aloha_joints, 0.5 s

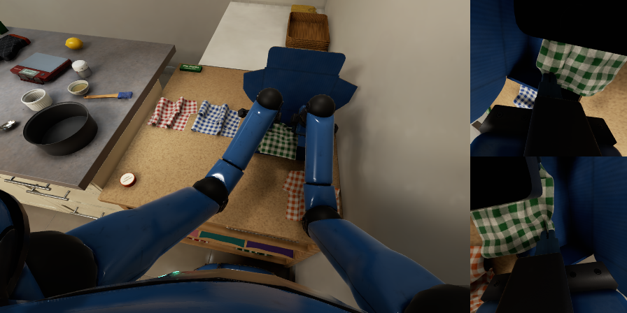R joints -4 28 94 2 -97 -80, 666 -164 116, 42 7 -90, 90 -10 42, 2. L joints -27 39 76 -8 -91 -72, 674 -49 118, 42 -6 -90, -90 10 -43, 2. Torso joints 617. Base. Head 7 56. Camera 101 8 731, 55 7 -83, 12 -99 0
[-0.465, 0.674, 1.328, -0.134, -1.581, -1.254, 0.02, -0.073, 0.493, 1.643, 0.041, -1.692, -1.395, 0.02, 0.617, 0.000, 0.000, 0.000, 0.120, 0.979]

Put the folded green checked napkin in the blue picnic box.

[-0.445, 0.743, 1.088, -0.132, -1.403, -1.250, 0.02, -0.063, 0.536, 1.449, 0.047, -1.530, -1.411, 0.02, 0.617, 0.000, 0.000, 0.000, 0.120, 0.979]
